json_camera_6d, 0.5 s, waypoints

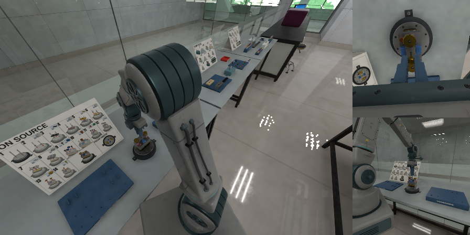R -192 80 671, 0 70 71, 78 44 -44, 11. Base. Camera 698, 0 -70 -71
{"arm": {"position": [-0.192, 0.080, 0.671], "rotation": [0.625, -0.557, 0.547, 0.781, 0.445, -0.439], "gripper": 0.011}, "base": [0.000, 0.000, 0.000]}

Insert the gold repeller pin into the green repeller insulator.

{"arm": {"position": [-0.192, 0.089, 0.680], "rotation": [0.619, -0.562, 0.550, 0.786, 0.448, -0.426], "gripper": 0.006}, "base": [0.000, 0.000, 0.000]}
